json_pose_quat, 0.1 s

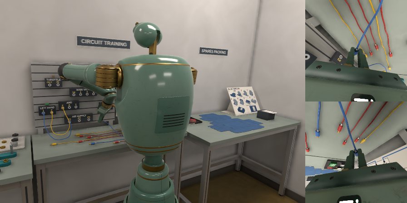R 407 -143 109, 36 -38 -85, 71 70 -1, 12. L 435 159 106, 42 18 -89, -71 68 -20, 12. Base. Camera -888 559 523, 84 -51 -20, -51 -86 5
{"right": {"position": [0.407, -0.143, 0.109], "rotation": [0.250, 0.370, 0.888, -0.107], "gripper": 0.012}, "left": {"position": [0.435, 0.159, 0.106], "rotation": [0.236, -0.401, 0.885, -0.005], "gripper": 0.012}, "base": [0.000, 0.000, 0.000]}

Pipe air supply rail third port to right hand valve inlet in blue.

{"right": {"position": [0.430, -0.096, 0.119], "rotation": [0.258, 0.296, 0.916, -0.086], "gripper": 0.000}, "left": {"position": [0.469, 0.173, 0.121], "rotation": [0.246, -0.332, 0.909, -0.045], "gripper": 0.000}}
